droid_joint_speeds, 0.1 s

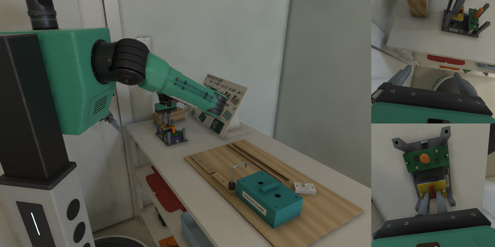R joints 49 38 -65 96 -121 92 12, 571 -204 67, -1 -1 -100, -62 78 0, 17. L joints 14 23 -43 124 27 -84 3, 450 35 96, 33 -41 -85, -78 -62 0, 110. Torso joints 707. Base. Camera -644 -571 610, 90 19 -40, 20 -98 -3

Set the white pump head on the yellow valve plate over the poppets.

[0.06, 0.05, 0.05, 0.12, 0.08, 0.12, 0.05, 0.77, 0.00, 0.00, 0.00, 0.00, 0.00, 0.00, 0.00, 0.00, 0.001, 0.000, 0.000, 0.00]
